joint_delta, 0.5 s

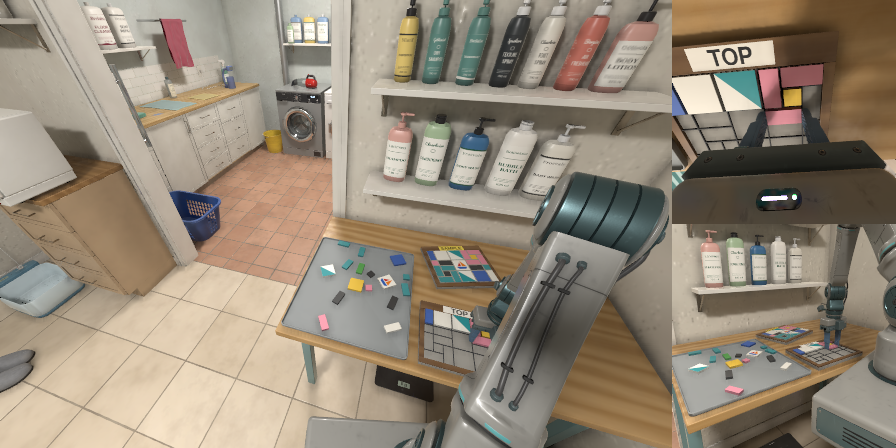R joints 34 36 -4 122 6 22 -30, 394 -253 30, 0 0 -100, -23 -97 0, 49. Torso joints 485. Base. Camera 9 154 749, 78 4 -62, 5 -100 0

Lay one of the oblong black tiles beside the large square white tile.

R487475497505496520506513 B500500500
